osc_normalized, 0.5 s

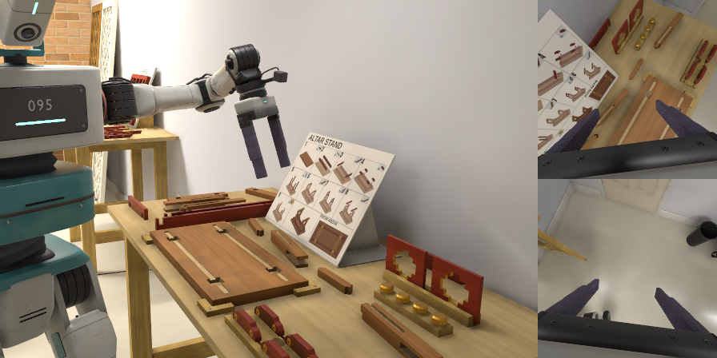R 366 -442 238, 30 -8 -95, -26 -97 0, 128. L 368 441 238, 29 8 -95, 26 -97 0, 128. Base. Camera 1132 -529 494, -61 76 -22, 78 63 1

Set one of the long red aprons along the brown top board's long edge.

[0.006, 0.005, 0.000, 0.000, 0.000, 0.000, -1.00, -0.010, 0.007, -0.005, 0.000, 0.000, 0.000, -1.00, 0.072, 0.002, 0.166]
